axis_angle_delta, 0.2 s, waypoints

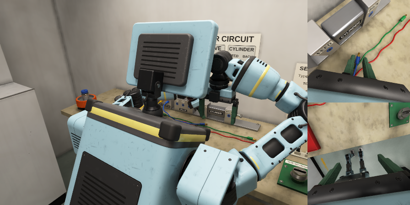R 339 -137 265, 0 0 -100, 0 -100 0, 110. L 673 78 66, 24 -36 -90, -82 -57 1, 24. Base. Camera -347 -403 647, 71 59 -40, 61 -79 -7

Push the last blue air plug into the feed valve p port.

right position: 0.0 0.0 0.0
left position: -0.2 -0.1 -3.0; rotation: 0.81 0.41 -0.42 3.5
base: 0.0 0.0 0.0
